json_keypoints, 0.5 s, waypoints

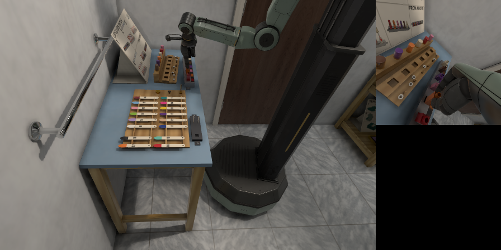R 493 -115 857, -16 9 -98, 18 -98 -12, 6, tips 19 38 148, 21 72 151, 8 54 76, -13 51 67. Base. Camera 328 937 1415, 9 -71 -69, -98 -18 6
{"arm": {"points": [512.5, -126.4, 975.3, 490.9, -102.6, 859.0, 495.6, -127.5, 855.8], "thumb": [19.5, 38.2, 148.4], "index": [21.1, 71.7, 150.6], "middle": [8.4, 53.8, 76.2], "ring": [-13.4, 51.4, 67.5]}, "base": [0.0, 0.0, 0.000]}

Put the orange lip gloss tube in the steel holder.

{"arm": {"points": [517.8, -127.8, 969.2, 496.4, -107.9, 852.4, 499.8, -127.5, 850.2], "thumb": [20.4, 51.7, 144.8], "index": [23.2, 57.9, 146.3], "middle": [8.4, 53.5, 76.4], "ring": [-13.4, 51.4, 67.4]}, "base": [-0.2, 0.0, 0.000]}
